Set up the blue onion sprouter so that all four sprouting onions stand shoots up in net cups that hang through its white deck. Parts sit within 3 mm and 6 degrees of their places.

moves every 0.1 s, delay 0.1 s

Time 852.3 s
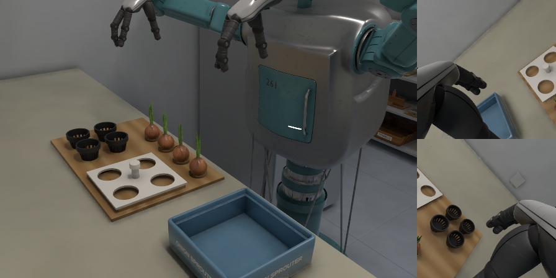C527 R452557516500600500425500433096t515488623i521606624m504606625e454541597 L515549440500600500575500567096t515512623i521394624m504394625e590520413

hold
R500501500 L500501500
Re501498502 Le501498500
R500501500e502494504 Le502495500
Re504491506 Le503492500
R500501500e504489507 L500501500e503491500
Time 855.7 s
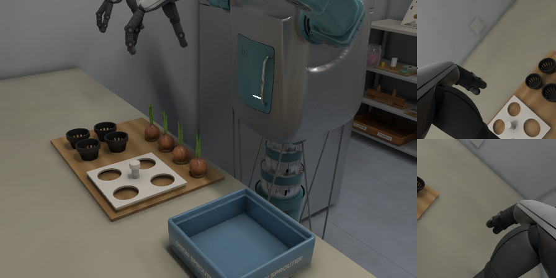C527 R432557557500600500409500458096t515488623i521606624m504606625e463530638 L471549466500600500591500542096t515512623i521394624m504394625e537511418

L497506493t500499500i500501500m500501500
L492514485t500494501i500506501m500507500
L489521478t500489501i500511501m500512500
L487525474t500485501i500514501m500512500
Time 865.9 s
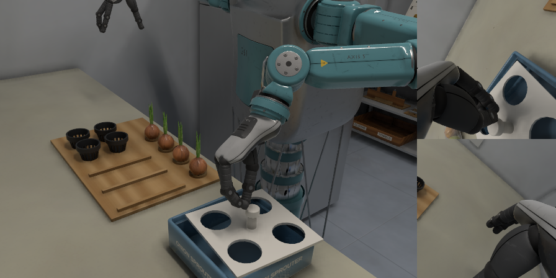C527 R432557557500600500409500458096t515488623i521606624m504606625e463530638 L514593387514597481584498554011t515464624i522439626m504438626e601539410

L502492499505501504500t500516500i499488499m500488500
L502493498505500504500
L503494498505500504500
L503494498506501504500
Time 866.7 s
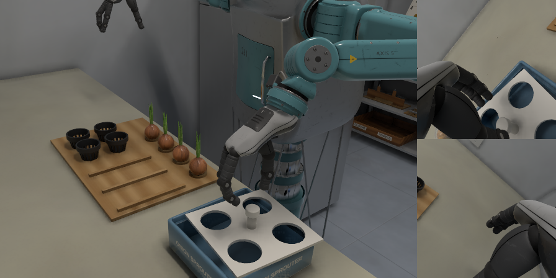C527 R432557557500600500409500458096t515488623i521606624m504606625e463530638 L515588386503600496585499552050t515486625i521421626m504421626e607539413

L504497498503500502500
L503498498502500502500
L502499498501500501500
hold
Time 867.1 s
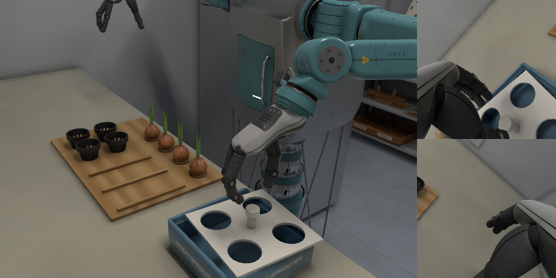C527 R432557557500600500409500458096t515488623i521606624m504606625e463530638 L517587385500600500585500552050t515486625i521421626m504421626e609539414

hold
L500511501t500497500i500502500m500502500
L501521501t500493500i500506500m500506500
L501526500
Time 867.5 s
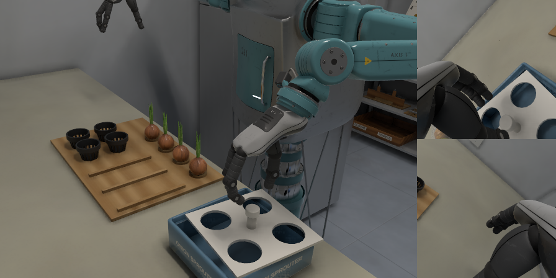C527 R432557557500600500409500458096t515488623i521606624m504606625e463530638 L517590385500600500585500552047t515484625i521422626m504422626e609539414

L501526500t500494500i500507500m500506500
L500522500t500495500i500507500m500506500
L500517500t500495500i500507500m500506500
L500510500t500495499i500508499m500506499
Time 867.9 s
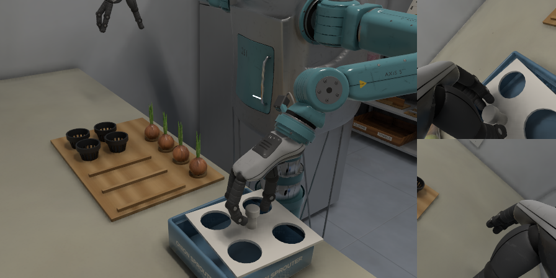C527 R432557557500600500409500458096t515488623i521606624m504606625e463530638 L517600385500600500585500552032t515477625i521431626m504430626e608540414

Lt500495499i500508499m500506499
Lt500495500i500507500m500506500
Li500505500m500505500
Lt500497500i500505500m500505500
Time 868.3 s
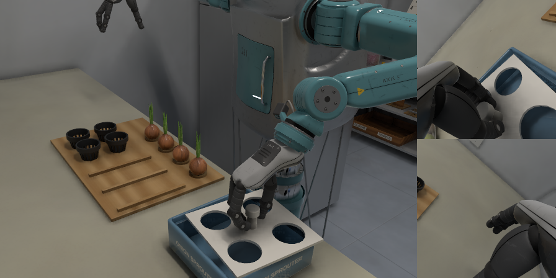C527 R432557557500600500409500458096t515488623i521606624m504606625e463530638 L517602385500600500585500552018t515471624i521440626m504437625e608540414

Lt500496500i500506500m500505500
Lt500495500i500506500m500505500
Lt499500500i500500499m500505500
Lm500505500
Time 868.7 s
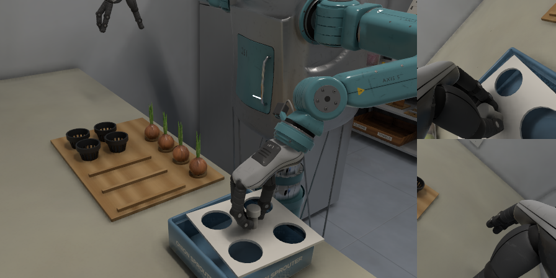C527 R432557557500600500409500458096t515488623i521606624m504606625e463530638 L517601385500600500585500552012t515470625i521443627m504443626e608540414

Lt500494498i500506498m500501499
Lt501487497i500510498m501501499
Lt501484496i499511497m501502498
Lt501486496i499510497
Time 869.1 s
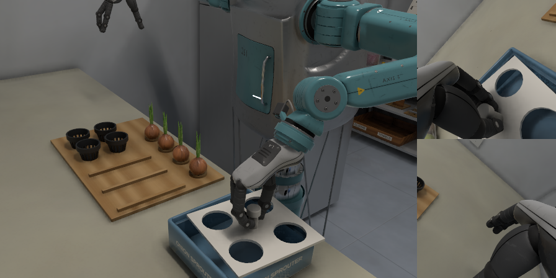C527 R432557557500600500409500458096t515488623i521606624m504606625e463530638 L517601385500600500585500552010t515469624i522445626m504444625e608540414

Lm500504498
L500499500t502487496
L499497500i499511496
L498494500500499499500t502486496
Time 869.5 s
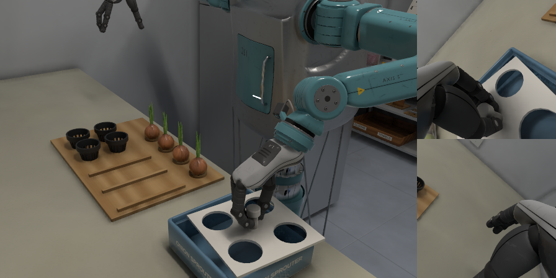C527 R432557557500600500409500458096t515488623i521606624m504606625e463530638 L517601385500600500585500552009t515468624i522445626m504444625e608540414

L497493501500497498500i498511496
L497494501499496497500m500505498
L496495501499495497500t503485496
L495496500499494497500t503484495i499513495
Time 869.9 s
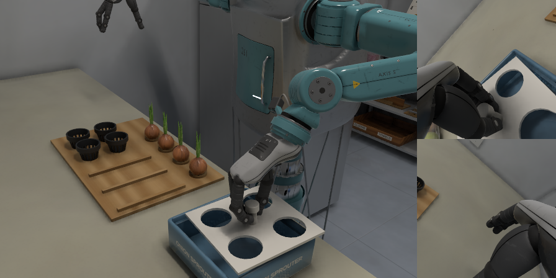C527 R432557557500600500409500458096t515488623i521606624m504606625e463530638 L516599385503600499583498556009t515468624i521445626m504444625e606539412

L495496500499495497500t503483495
L496497501499497498500
hold
L499499500
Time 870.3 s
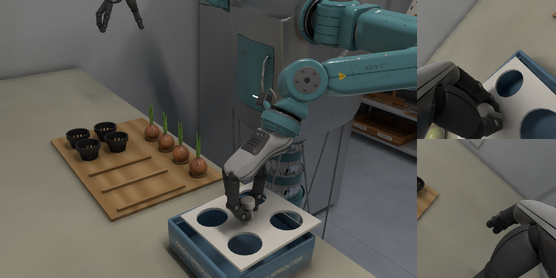C527 R432557557500600500409500458096t515488623i521606624m504606625e463530638 L515598386507600498579496561008t515468624i522445626m504444625e603539411

hold
hold
L500502500
L500504500499501499500
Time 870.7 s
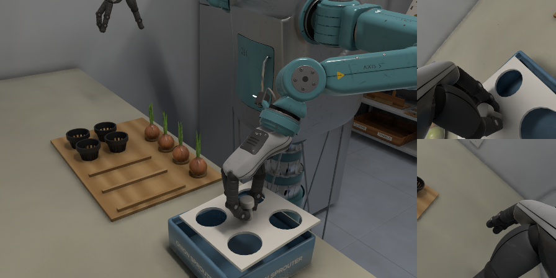C527 R432557557500600500409500458096t515488623i521606624m504606625e463530638 L515597385507600498579496561008t515468624i522445626m504444625e603539411

L500506500
L499506500499500499500i498514495
L496505501
L493503501
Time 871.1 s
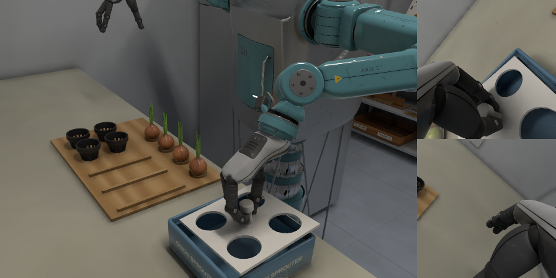C527 R432557557500600500409500458096t515488623i521606624m504606625e463530638 L514600386508600497579496561008t515468624i523446626m504444625e601540410

L492501501
L492501502
L495502501501500503500
L499504500501500505500
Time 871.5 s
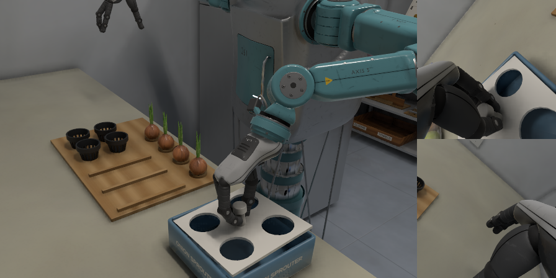C527 R432557557500600500409500458096t515488623i521606624m504606625e463530638 L511601386508600497579496561008t515468625i523447626m504444625e599540409

L501504500501500505500
L501505500501500505500
L502505500501500505500t505483495i497512494
L503505500500500504500
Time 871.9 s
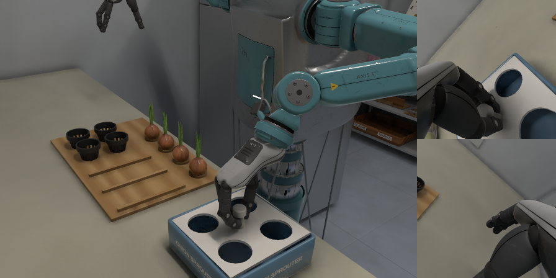C527 R432557557500600500409500458096t515488623i521606624m504606625e463530638 L511603386500600499579501561008t515468625i523447626m503444625e602540411

L502504500500500502500
L501502500
hold
hold
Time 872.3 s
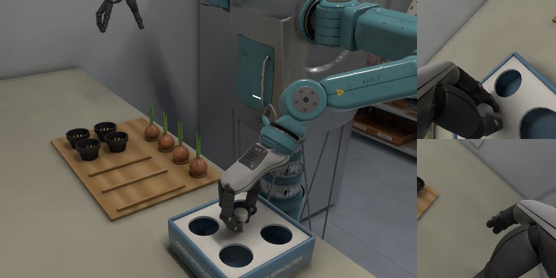C527 R432557557500600500409500458096t515488623i521606624m504606625e463530638 L512604386498600499579503561008t516468625i522447625m503444625e603540411

Lt503487496i498510496m501504498
Lt501496499i499503499m500501499
Lt500501500i500499500m500499500
L500499499t500501500i501499500m500499500
Lt500502500i501498500m500498500
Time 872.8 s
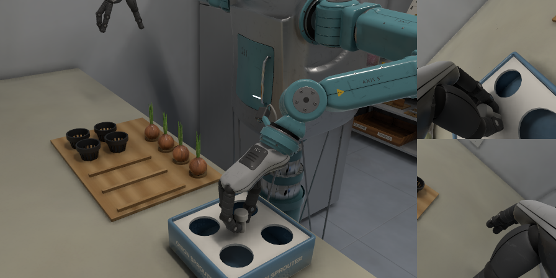C527 R432557557500600500409500458096t515488623i521606624m504606625e463530638 L512604386498600499579503561011t515470625i522445626m503442626e603540411

Lt500502500i500498500m500498500
Lt500505500i500492500m500493500
Lt500509500i499486500m500489500
Lt500513500i499482500m501487500
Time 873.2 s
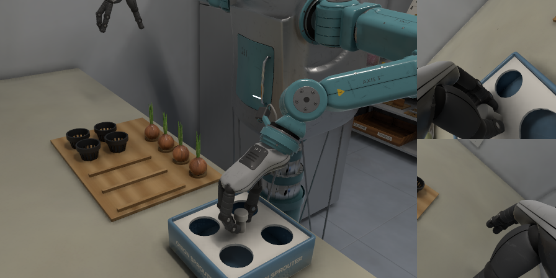C527 R432557557500600500409500458096t515488623i521606624m504606625e463530638 L512604386498600499579503561028t515476625i522435626m503434625e603540411

L500499501t500516500i499481500m501486500
L501497501t500517499i500482499m501485500
L500494501t500511500i500487500m500486500
L496490504t500505500i500493500
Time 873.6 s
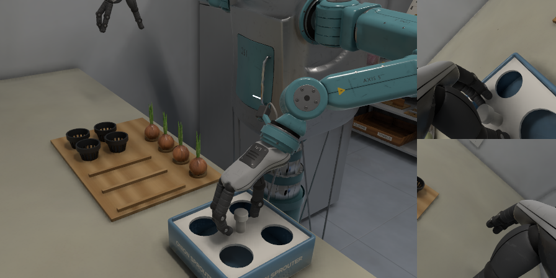C527 R432557557500600500409500458096t515488623i521606624m504606625e463530638 L512603386498600499579503561061t515493625i521415625m504418626e604540411

L492488510t500501500
L484489520500498500500
L477491529500497500500m500499500
L471495536500495500500
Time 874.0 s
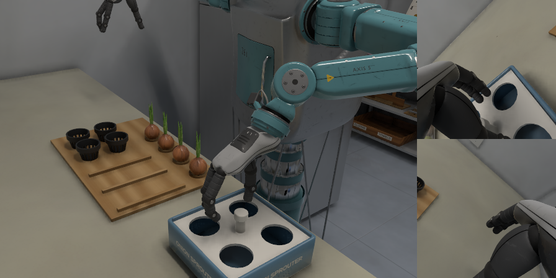C527 R432557557500600500409500458096t515488623i521606624m504606625e463530638 L506598394498600499578503563065t515493625i521413626m504413625e599540409

L468498540501493500500
L466501543501492500500e451499487
L466502543500491500500e443497490
L465502543500491500500
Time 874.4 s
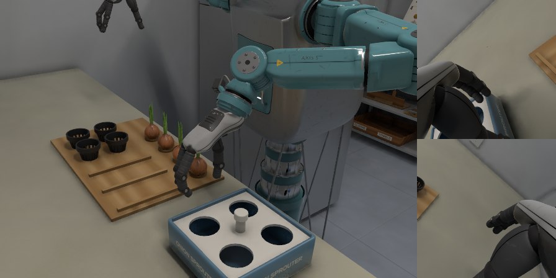C527 R432557557500600500409500458096t515488623i521606624m504606625e463530638 L492598412498600499570503571066t515494625i521413626m504413625e579540404

L466504544501490499500
L466503543501489499500
L465502543500489500500e433502512
L465503543500490500500e434502519
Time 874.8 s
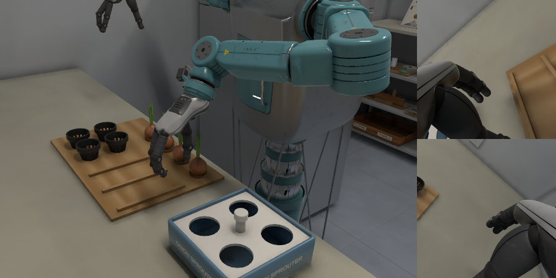C527 R432557557500600500409500458096t515488623i521606624m504606625e463530638 L477599430499600499558501581066t515494625i521413626m504413625e551541407

L466503544501490500500e437503525
L466504544501490499500e441505530
L466503544500490500500e444507536
L466503544500490500500e449508540
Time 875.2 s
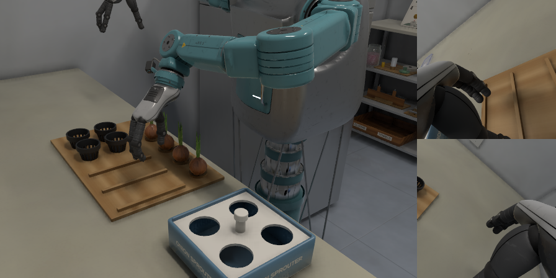C527 R432557557500600500409500458096t515488623i521606624m504606625e463530638 L463600449500600499545501589066t515494625i521413626m504413625e525543419

L466503543501491500500e454506543
L466503543501492500500e459505545
L467504542500493500500e464506548
L470506538500494500500e471507546
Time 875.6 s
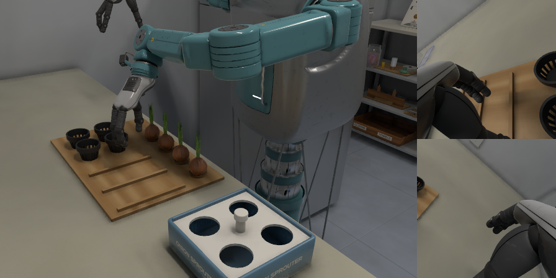C527 R432557557500600500409500458096t515488623i521606624m504606625e463530638 L449602467501600500533500594066t515494625i521413626m504413625e507545439

L474507533500496501500e478506541
L480508525500497501500
L486509517
L493506509
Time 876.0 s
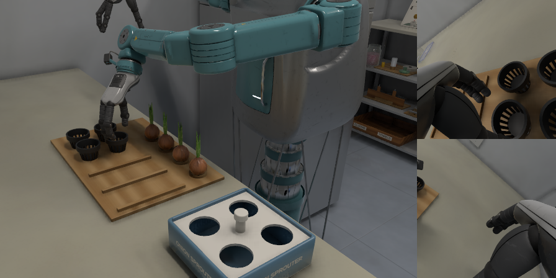C527 R432557557500600500409500458096t515488623i521606624m504606625e463530638 L440605478500600500528500596066t515494625i521413626m504413625e500548454

hold
hold
L500500499
hold
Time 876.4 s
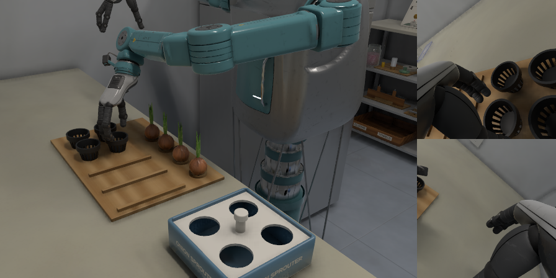C527 R432557557500600500409500458096t515488623i521606624m504606625e463530638 L439606479500600500529500596066t515494625i521413626m504413625e500548454

hold
L500508500t500495500i500504500m500505500
L500514500
L500511500m500505500
L500505500t500496500i500504500m500505500
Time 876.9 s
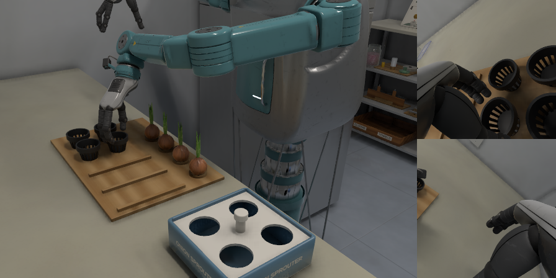C527 R432557557500600500409500458096t515488623i521606624m504606625e463530638 L439609479500600500529500596058t515490625i521416626m504417625e500550455

L500501500t500496500i500505500m500505500
Lt500501500m500501500
Lt500497500i500501500
Lt500494499i500501499m500501499
hold
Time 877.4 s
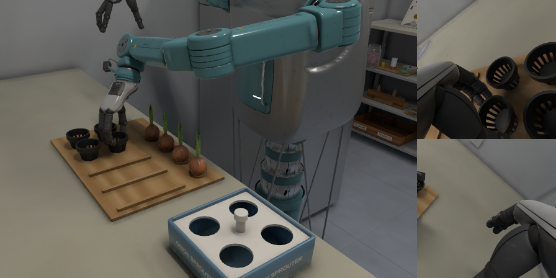C527 R432557557500600500409500458096t515488623i521606624m504606625e463530638 L439610479500600500529500596056t515489625i521419626m504419626e500551455

Li500503500m500503500
Lt500495500i500504500
hold
L501499500m500503499
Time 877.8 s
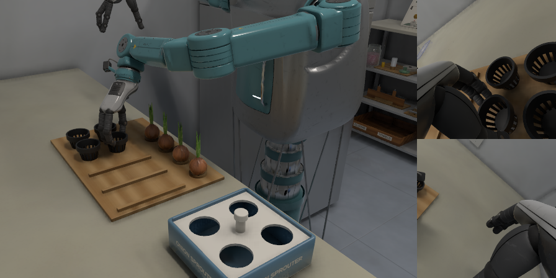C527 R432557557500600500409500458096t515488623i521606624m504606625e463530638 L439610479500600500529500596054t515488624i521419625m504420626e500551455

L503492498
L506484494
L512480486
L520480477e512485470
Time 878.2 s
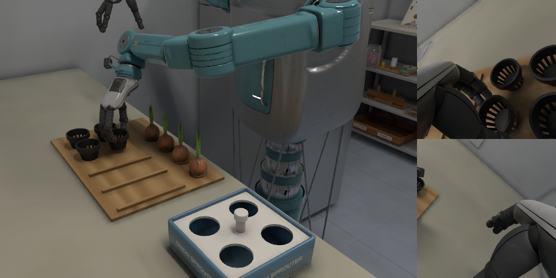C527 R432557557500600500409500458096t515488623i521606624m504606625e463530638 L442605476500600500529500596054t515488624i521419625m504420625e502548450

L527481469e518475462
L533485464e523466459
L536488462e527464461
L537491461e532474462
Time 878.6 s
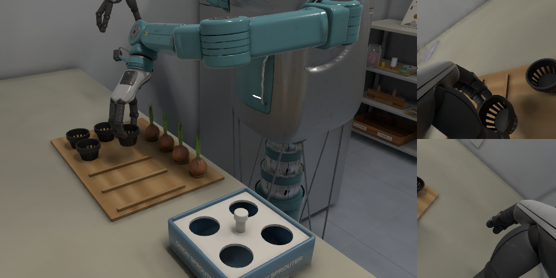C527 R432557557500600500409500458096t515488623i521606624m504606625e463530638 L455598462499600500529500596054t515488624i521419625m504420625e511536433

L537492461e536486463
L537493461e540492464
L537493460e543494467
L537493460e546496470
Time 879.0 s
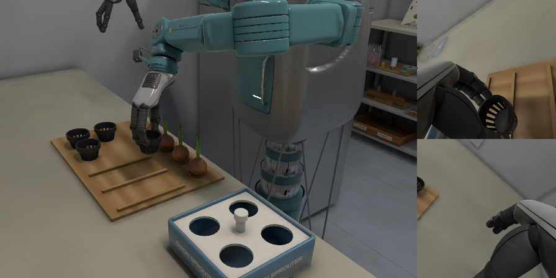C527 R432557557500600500409500458096t515488623i521606624m504606625e463530638 L471594445499600500529500596054t515488624i521419625m504420625e528531418

L537493461e549497473
L536493461e553498476
L536493461e554500481
L537492461e557502485
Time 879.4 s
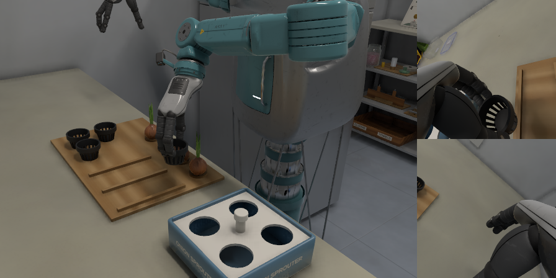C527 R432557557500600500409500458096t515488623i521606624m504606625e463530638 L484592430499600500529500596054t515488624i521419625m504420625e550530407

L537493461e560503489
L536493460e561507494
L537493460e560511499
L537493461
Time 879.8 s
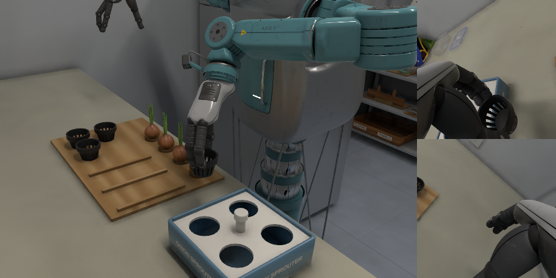C527 R432557557500600500409500458096t515488623i521606624m504606625e463530638 L500589413500600500529500596054t515488624i521419625m504420625e576533404

L536494461
L536495461
L537500461
L535505462
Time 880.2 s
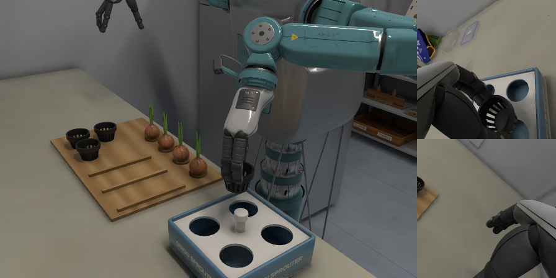C527 R432557557500600500409500458096t515488623i521606624m504606625e463530638 L516586396500600500529500596054t515488624i521419625m504420625e598539409

L530514468
L523519476
L514522486
L506520493
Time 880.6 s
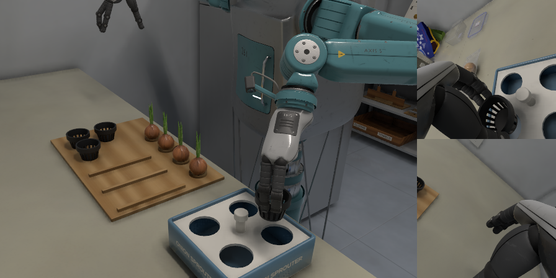C527 R432557557500600500409500458096t515488623i521606624m504606625e463530638 L527593384500600500529500596054t515488624i521419625m504420625e608543414

L501512498
L500504500
hold
hold
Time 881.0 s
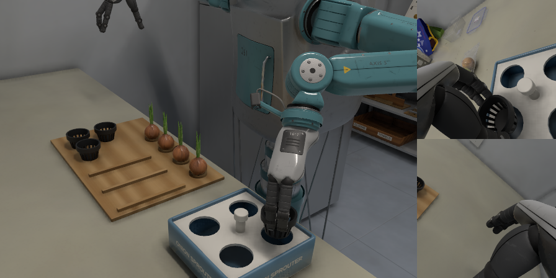C527 R432557557500600500409500458096t515488623i521606624m504606625e463530638 L528597383500600500529500596054t515488624i521419625m504420625e609543414

L499506500
L499513499
L500516499
L500515500
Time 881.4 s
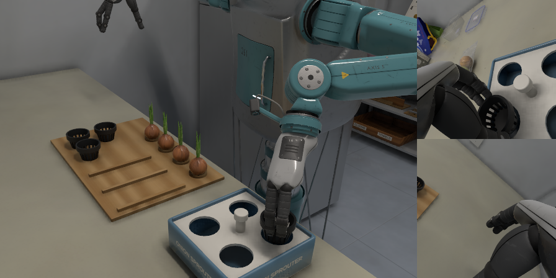C527 R432557557500600500409500458096t515488623i521606624m504606625e463530638 L528601383500600500529500596054t515488624i521419625m504420625e608542414

L500512500
L500508500
L500504500
hold
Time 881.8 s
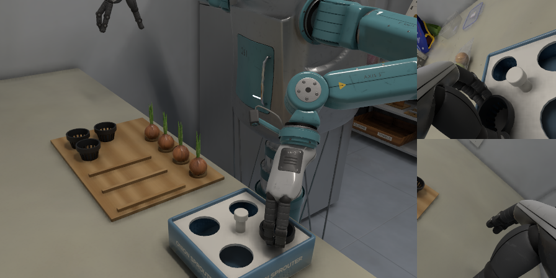C527 R432557557500600500409500458096t515488623i521606624m504606625e463530638 L528605383500600500529500596054t515488624i521419625m504420625e607542413

hold
L500501500t501496500i499502500m500502500
Lt500499500i500501500m500501500
L500501500t500501500i500499500m500499500
Lt500501500i500499500m500499500
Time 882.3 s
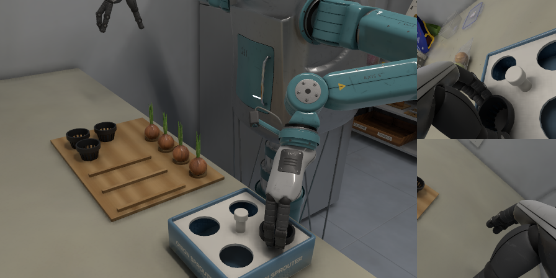C527 R432557557500600500409500458096t515488623i521606624m504606625e463530638 L528605383500600500529500596056t515490624i521418625m504419625e607542413

L500499500t500502500i500498500m500498500
L500496500t500503500i500497500m500497500
L499488501t500504500i500495500m500494500
L497480503500501500500t500503500
L491474507500504500500
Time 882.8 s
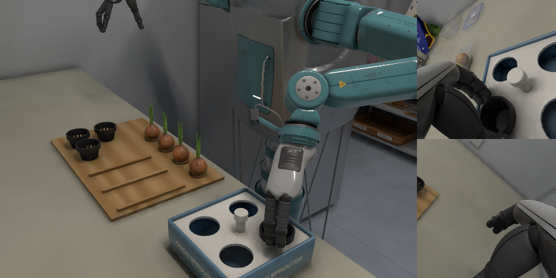C527 R432557557500600500409500458096t515488623i521606624m504606625e463530638 L528602383500600500529500596063t515493624i521414625m504415625e608542414

L483472513500507500500
L472476522500510500500
L464483530500513500500
L459492533500515499500
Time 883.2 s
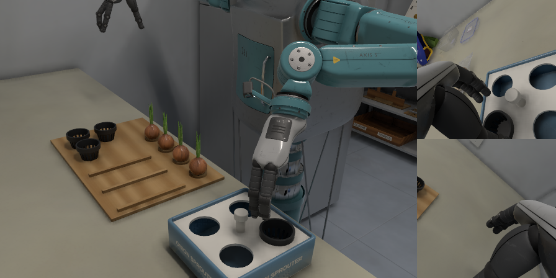C527 R432557557500600500409500458096t515488623i521606624m504606625e463530638 L519591390500600500540500592066t515494624i521413625m504413625e601540410

L458499534500517500500
L459503534501518500500e465492488
L460505533501518500500e465489490
L461505531500518501500
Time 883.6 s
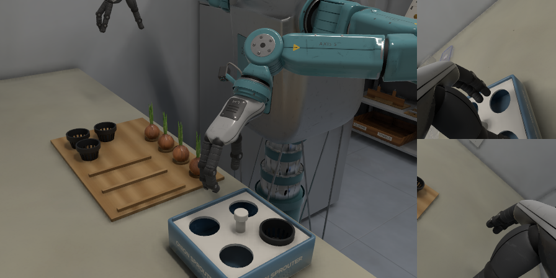C527 R432557557500600500409500458096t515488623i521606624m504606625e463530638 L501591405501600500561499579066t515494624i521413625m504413625e586536405

L463506530500519501500
L464506529500519500500
L464505529500518500500
L465505529500518501500
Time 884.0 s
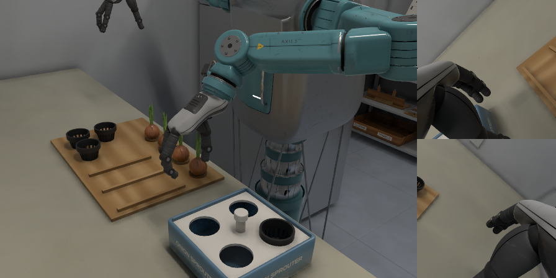C527 R432557557500600500409500458096t515488623i521606624m504606625e463530638 L486593418501600500581500559066t515494624i521413625m504413625e570534404

L465505529501519501500
L465505528501519500500e465497504
L465505528500519500500e464495506
L465505529500518501500
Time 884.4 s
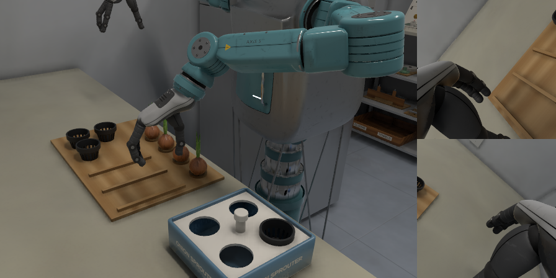C527 R432557557500600500409500458096t515488623i521606624m504606625e463530638 L470596430501600500594499535066t515494624i521413625m504413625e555533406

L464505530500518501500
L463505531500519500500
L461505531500519501500
L460506532501518501500e459502519
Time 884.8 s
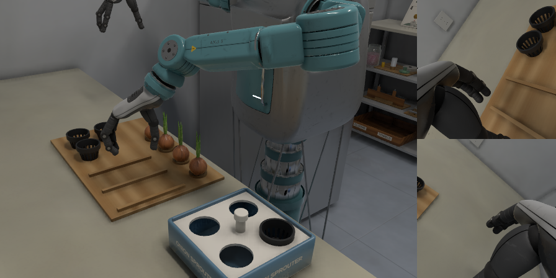C527 R432557557500600500409500458096t515488623i521606624m504606625e463530638 L455598443501600500600499508066t515494624i521413625m504413625e539533411

L459506533501517500500e458502523
L458507534500516500500e458505527
L459508534500515501500e461509529
L463508530500512501500
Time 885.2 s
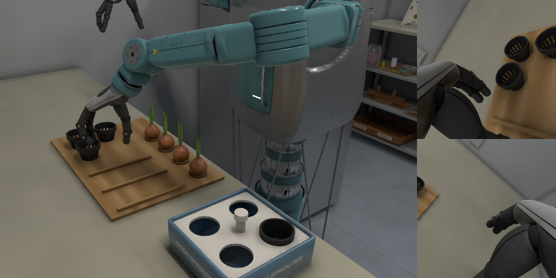C527 R432557557500600500409500458096t515488623i521606624m504606625e463530638 L437601458501600500598499483066t515494624i521413625m504413625e521535422

L469509525500509501500
L477510519500505501500
L484510513500502501500
L492507507
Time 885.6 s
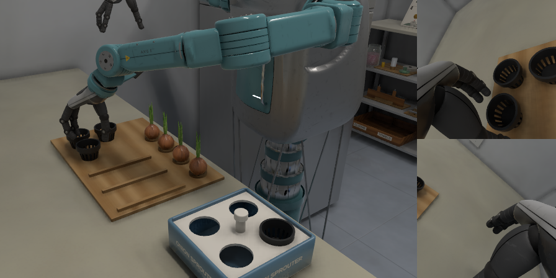C527 R432557557500600500409500458096t515488623i521606624m504606625e463530638 L425605468501600500596500472066t515494624i521413625m504413625e512541432

hold
hold
L500500499
hold
